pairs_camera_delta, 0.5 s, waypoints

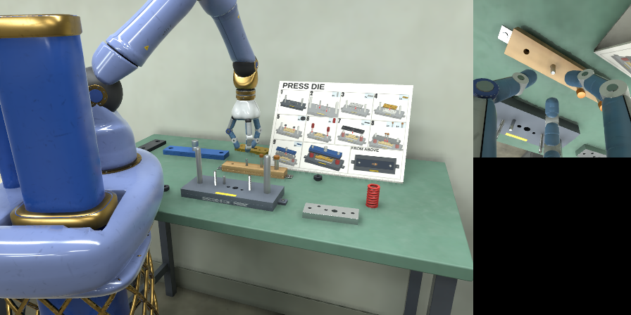R 30 -39 1216, 2 94 33, 93 10 -34, 37, tips 0 -29 147, 22 13 147, -22 12 147. Base. Camera 469, -3 -94 -34

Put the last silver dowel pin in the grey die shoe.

position x=-1 y=+12 z=+4 grip=-16 thumb thumb_x=+0 thumb_y=+5 thumb_z=+0 index index_x=-2 index_y=-1 index_z=+0 middle middle_x=+0 middle_y=+0 middle_z=+0
